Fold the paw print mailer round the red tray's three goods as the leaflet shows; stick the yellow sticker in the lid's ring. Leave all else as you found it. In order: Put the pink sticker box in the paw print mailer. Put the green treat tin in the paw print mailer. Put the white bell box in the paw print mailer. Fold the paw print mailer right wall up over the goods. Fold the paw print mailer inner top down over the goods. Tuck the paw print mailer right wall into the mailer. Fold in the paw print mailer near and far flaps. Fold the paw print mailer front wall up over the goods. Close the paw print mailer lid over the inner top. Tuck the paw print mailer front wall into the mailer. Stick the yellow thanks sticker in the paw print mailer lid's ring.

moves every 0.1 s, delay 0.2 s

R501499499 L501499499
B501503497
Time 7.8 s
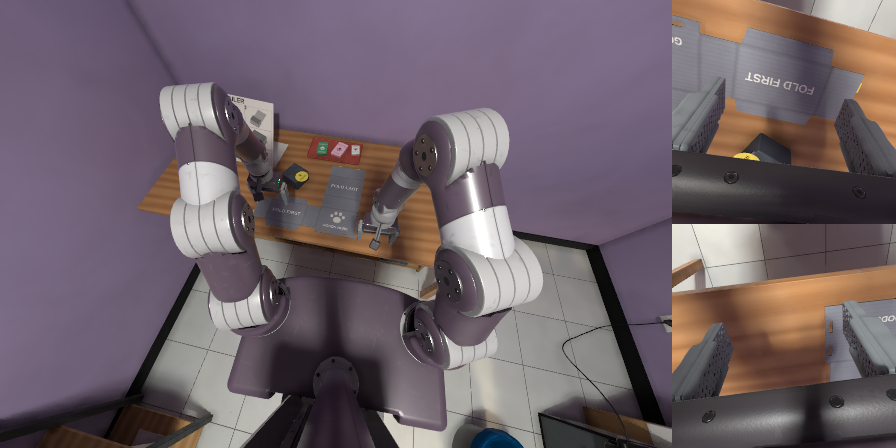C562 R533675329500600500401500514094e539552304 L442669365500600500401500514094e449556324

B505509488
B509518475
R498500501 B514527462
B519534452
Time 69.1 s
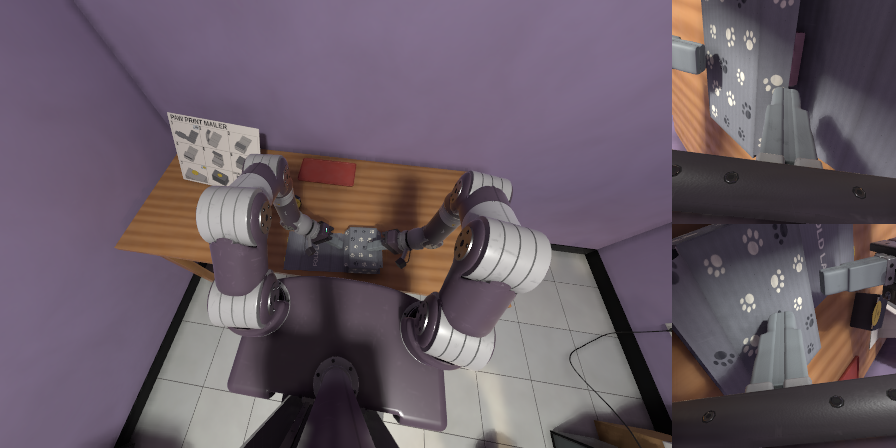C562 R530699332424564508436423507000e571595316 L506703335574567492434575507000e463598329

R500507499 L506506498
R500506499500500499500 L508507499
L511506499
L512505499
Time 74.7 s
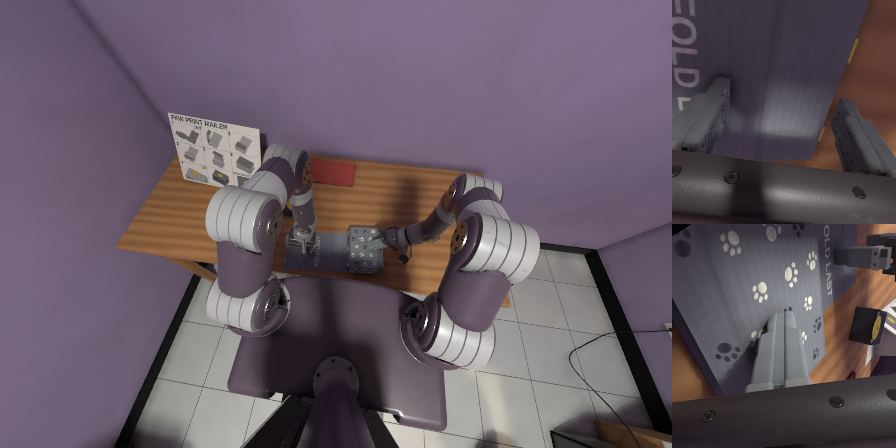C562 R531702334422563503437422502000e572598318 L463714337476597502403476504086e476590331

L488505501499500493500
L491507500499500491500
L493507500500499491500
L494507500500499491500
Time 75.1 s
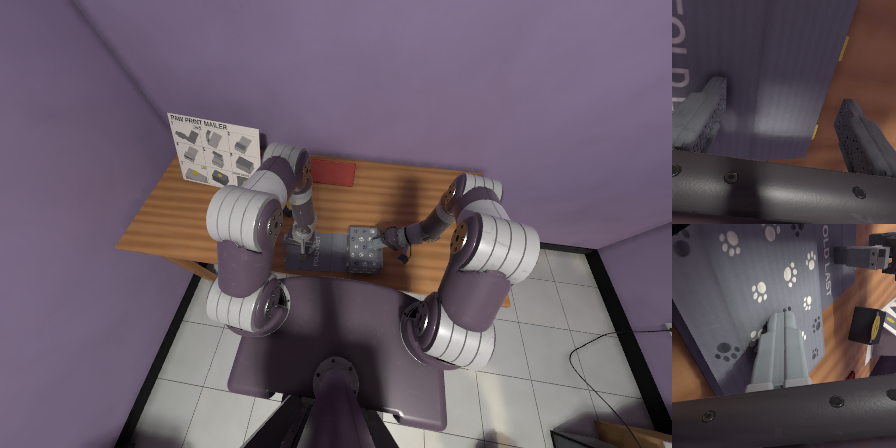C562 R531701334422563503437422502000e572598318 L460715337480598501402480504093e469590331

L495507500500500491500
L498507500500500491500
L503505499500499495497
L508502499500499500496
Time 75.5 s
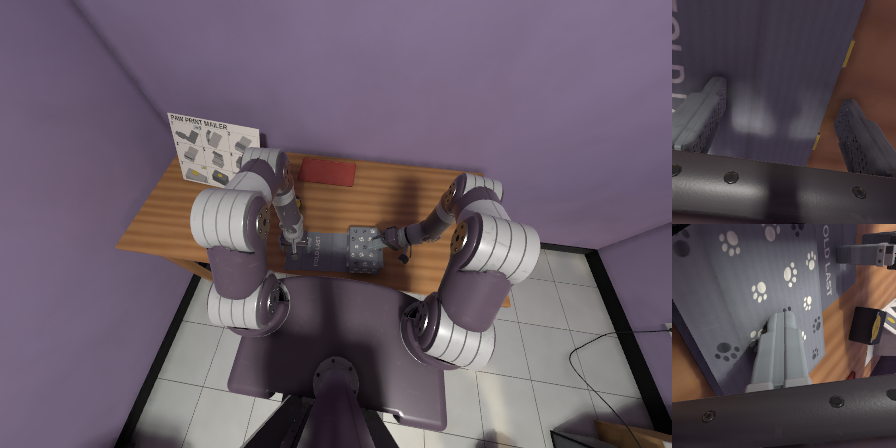C562 R531701333422563503437422503000e572597317 L459717337494600501400494504093e462591329

L509499500500500508500
L505496500500501514500
L504495500500500517500
L505495500500500517500
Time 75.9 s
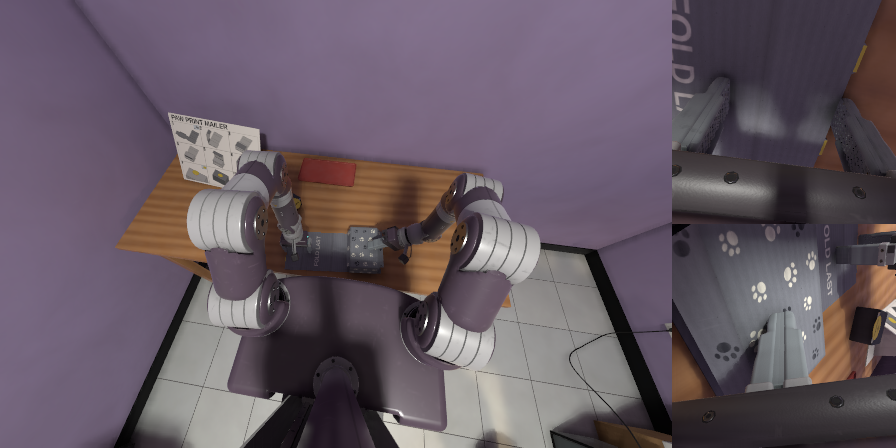C562 R531701334423563503437423503000e572597318 L462716337493600501400493504088e467590330

L506495500501501516500
L508495500501501515500
L512494499500500511500
L517493499
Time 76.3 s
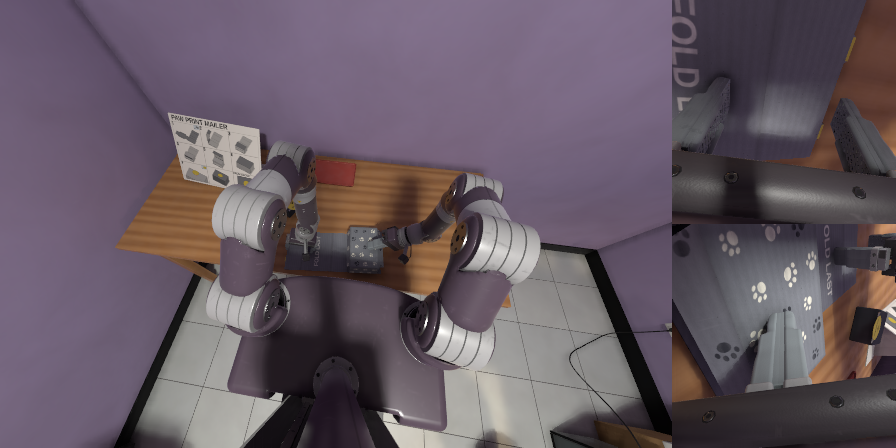C562 R531701334423563503437423503000e572597317 L463714337472596502404472504087e478590332

L519490499500500497500
L520490499500500491500
R498504500 L516495499499500492500
R498503500 L510501500499500496460
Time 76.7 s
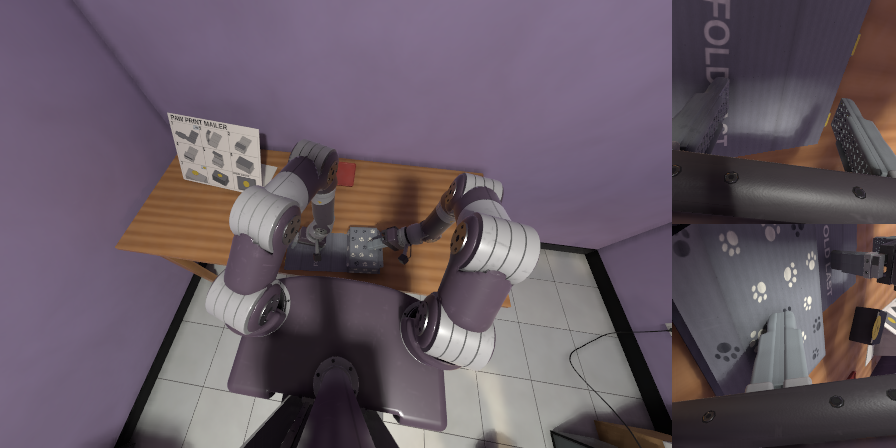C562 R531701333422563503437422503000e572597317 L471710336467594502406467504088e488586330

L500503500500500499460
L491502500500500501460
L487500500500500507460
L487499500501500514460
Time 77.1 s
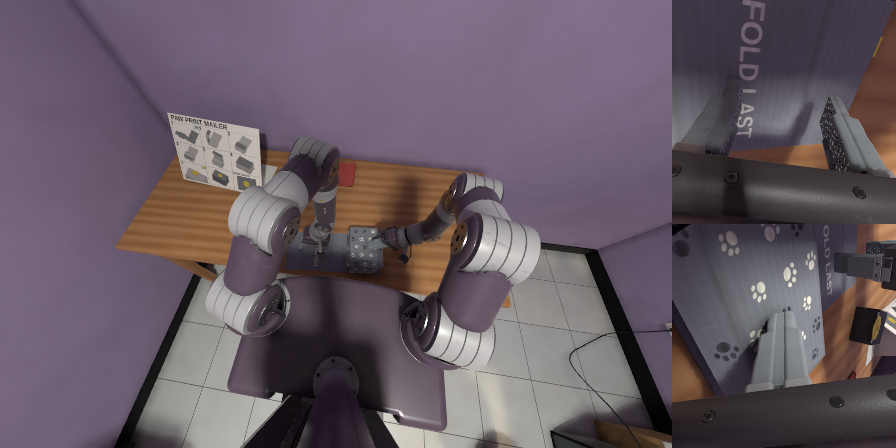C562 R531701333423563503437422503000e572597317 L474710336472596502404472504052e488586330

L491499500501500516487
L496499500501500515500
L498499500500500509500
hold
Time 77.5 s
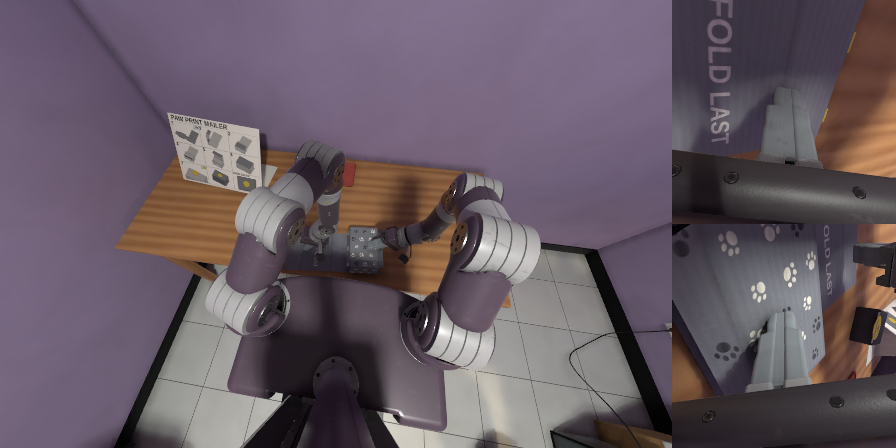C562 R531701333423563503437423503000e572597317 L470710337457590502410457503000e492590331

hold
hold
hold
R498500499 L497489500501500500540
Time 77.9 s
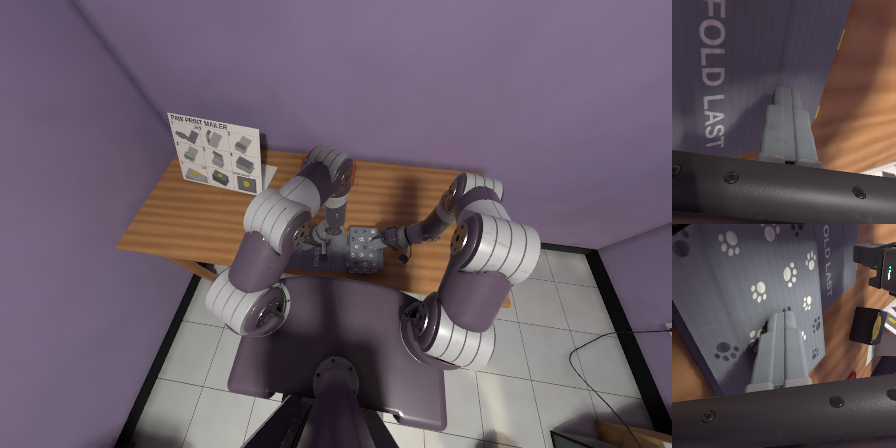C562 R531701333423563503437423503000e572597317 L469710337450586502414450503000e496592331

R498497499500500499500 L494478500500500500540
R498494498 L493473500500500500540
R499493498 L493475499500500500540
R500495498 L495485499500500500540
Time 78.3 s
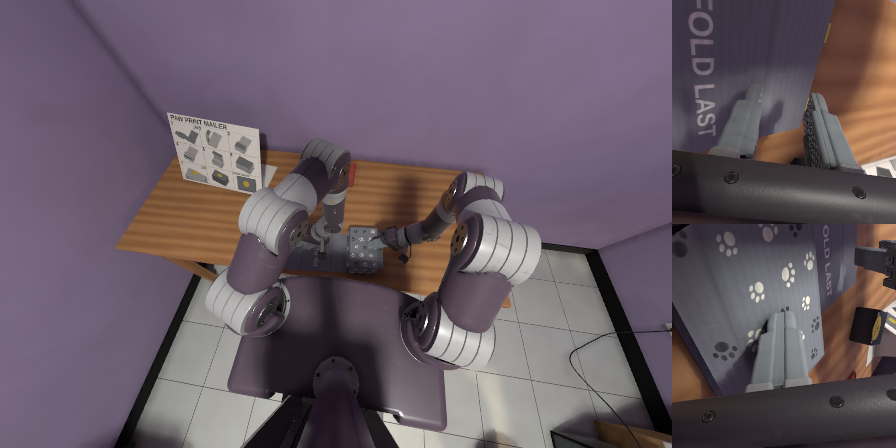C562 R530700333423564503436423503000e571596316 L468704336450586502414450504047e494587329

L497495499500500501512
hold
hold
hold
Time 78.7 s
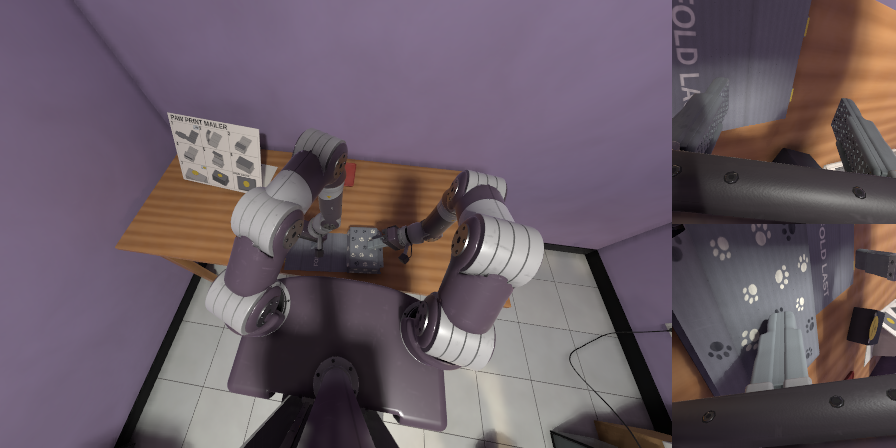C562 R531699332423564503436423503000e571594316 L466699336449586502414449503088e492581328

hold
R499499499
R499499499
hold
R499499499
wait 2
B500500501
B499498503
R500500501500501500500 B498497506
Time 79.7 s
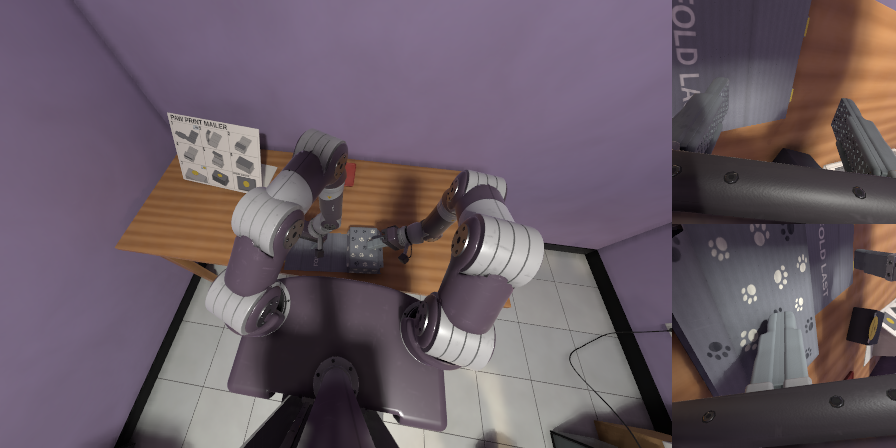C562 R530699332423564503436423503000e571594316 L466699336449586502414449503088e492581328

R501499502500502500500 B496495509
R502499502500503500500 L500499499 B495493512
R502499502501503500500 B494492514
R502500503501503500500 B494491517
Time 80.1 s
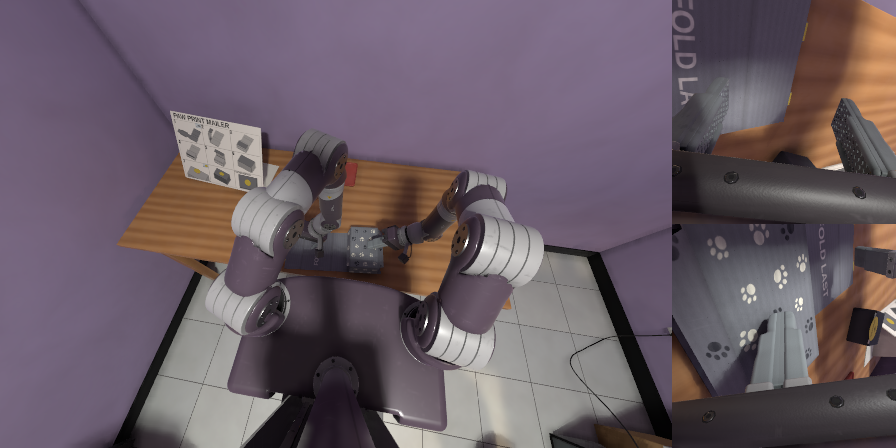C562 R531699333423564504436423504000e572594316 L466699336449586502414449504088e493581328

R502500505500504500500 B493490519
R502499505500504500500 B492489520
R503499505500504500500 B492488522
R503499504500505500500 B492487522
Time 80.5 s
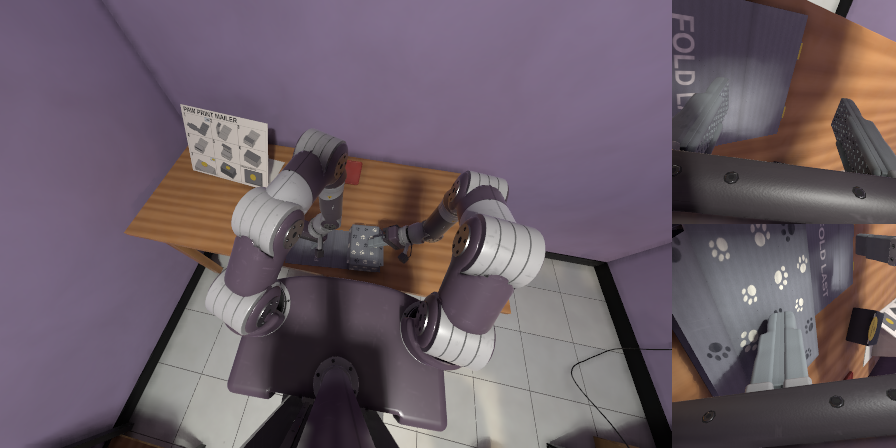C562 R532699335423564508437423507000e572594316 L466699336449586502414449503088e492581328

R503500505500505500500 B491487523
R503499505500505500500 B491487523
R503499505500504500500 B492488522
R503499505500504499500 B492489521
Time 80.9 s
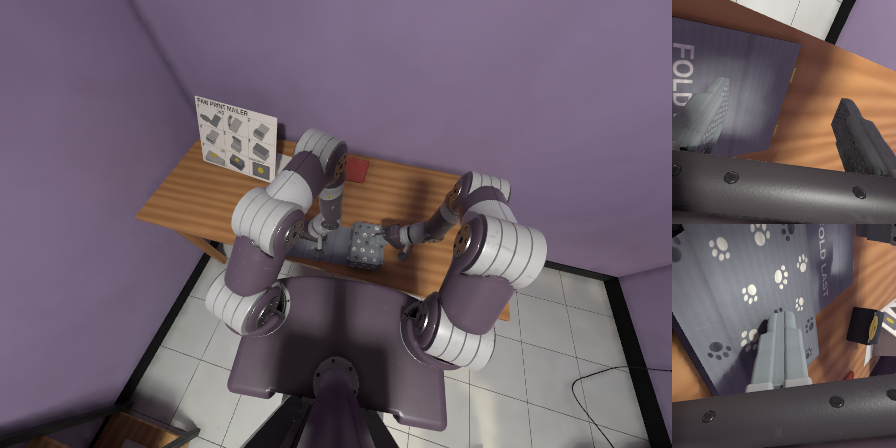C562 R533699337424564513437423511000e573594315 L466699336449586502414449503088e492581328

R502500504500504499500 B492489519
R502499503501504500500 B493490517
R502499503501503500500 B494492515
R502499503500502500500 B495493513
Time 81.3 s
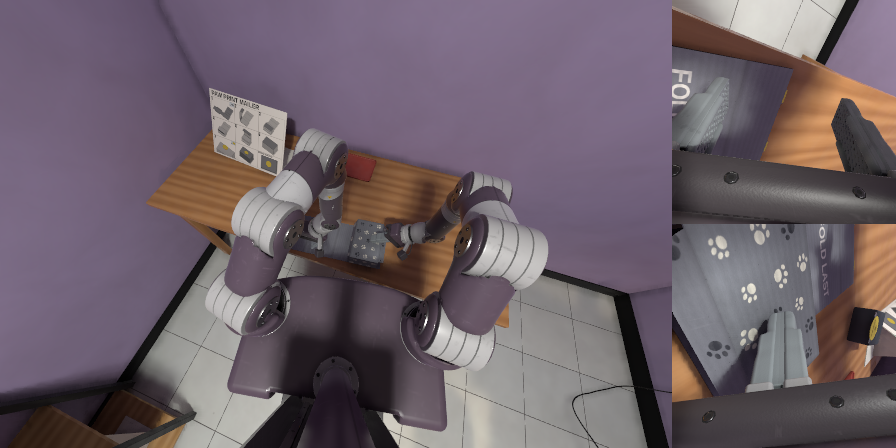C562 R534699339425564518438423515000e573594315 L466699336449586502414449503088e493581328

R501499502500502500500 B496494510
B498496508
R500500500500501500500 B499498505
hold
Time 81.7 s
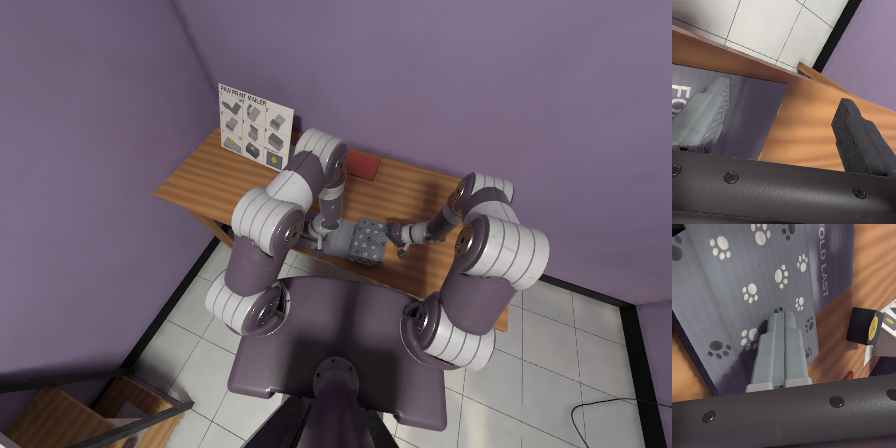C562 R535699341426564521439423517000e574594314 L466699337449586502414449503088e492581328

hold
hold
hold
L501501503501501498500
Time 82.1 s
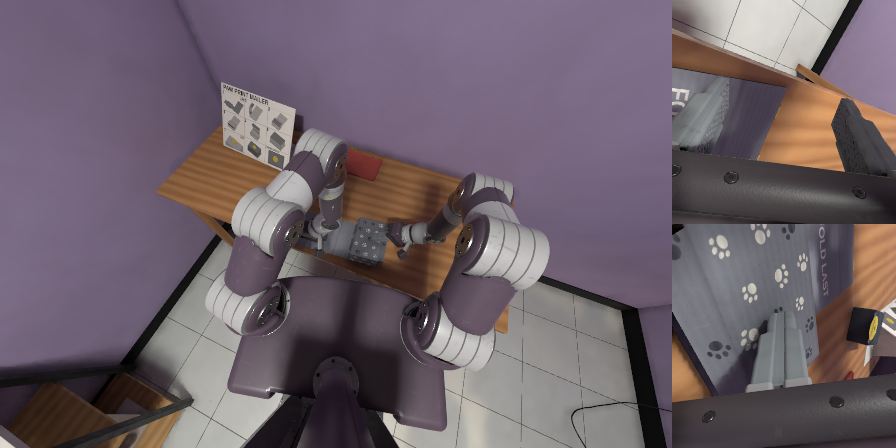C562 R536699341426564521439423518000e574594314 L466699336449586502414449503088e492581328

L504504511503502496500
L508506520505502493500
L511508527507503489500
L515509533508505486500e486501506
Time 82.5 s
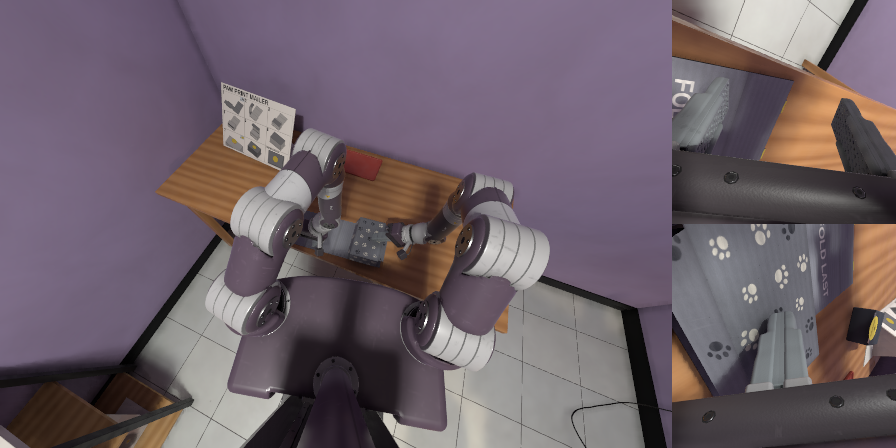C562 R535699341426564521439423518000e574594314 L468700341454589507411454503088e491581329

L519509535508506483500e485501508
L520508534506506481500e482501510
L519506531504507481500e480501509
L517503526502507482500
